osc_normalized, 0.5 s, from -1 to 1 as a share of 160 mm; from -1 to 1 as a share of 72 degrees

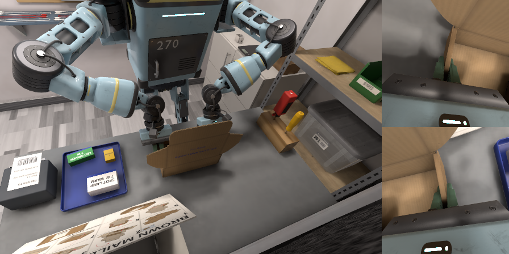R 442 -218 36, 53 -6 -85, -12 -99 0, 9. L 469 1 44, 52 -7 -85, -12 -99 1, 9. Base. Camera 793 -343 673, -53 37 -76, 44 89 12

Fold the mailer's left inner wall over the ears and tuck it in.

[0.000, 0.000, 0.000, 0.000, 0.000, 0.000, 1.00, 0.001, -0.001, -0.051, 0.000, 0.000, 0.000, 0.86, 0.000, 0.000, 0.000]
